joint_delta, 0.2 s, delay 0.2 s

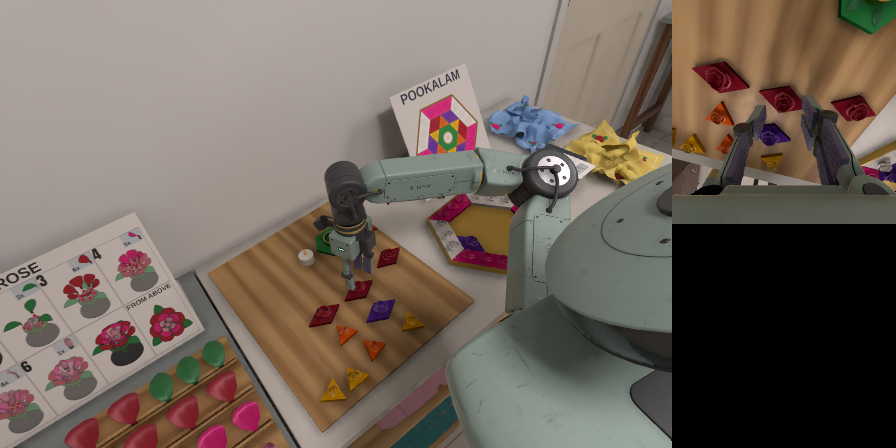R joints 48 112 -71 117 -61 96 41, 595 110 73, 0 0 -100, 55 -83 0, 45. Torso joints 461. Base. Camera 66 314 761, 69 -23 -68, -41 -90 -12

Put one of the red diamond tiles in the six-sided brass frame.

R501495494506493493500500
